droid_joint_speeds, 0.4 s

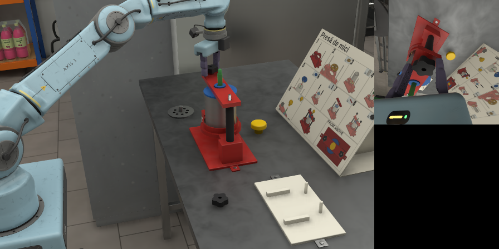R joints -41 63 -36 38 -1 104 37, 657 357 204, -1 0 -100, 76 65 -1, 50. Torso joints 529. Base. Camera 309 -951 736, 17 87 -47, 97 -22 -5

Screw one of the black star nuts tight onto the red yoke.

[-0.02, -0.17, 0.35, 0.28, -0.21, -0.27, -1.84, 0.30, -0.001, 0.000, 0.000, 0.000]
